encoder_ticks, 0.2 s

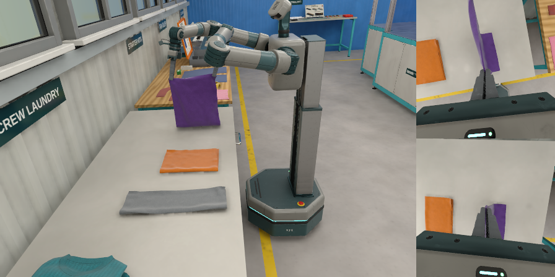R joints 109 2 -99 63 103 -80 64, 735 81 1160, 22 10 -97, -6 -99 -12, 5. L joints 105 32 -76 133 95 -95 101, 471 82 1169, 31 -11 -94, -3 -99 11, 3. Torso joints 739. Base. Camera 394 1830 1632, 7 -89 -46, -100 -5 -6
3291,2070,926,2764,3214,1134,2781,5,3244,2413,1185,3558,3130,972,3196,3,739,0,0,2048

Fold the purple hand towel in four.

3268,2044,913,2759,3202,1175,2804,0,3210,2465,1169,3597,3095,979,3178,1,739,0,0,2048
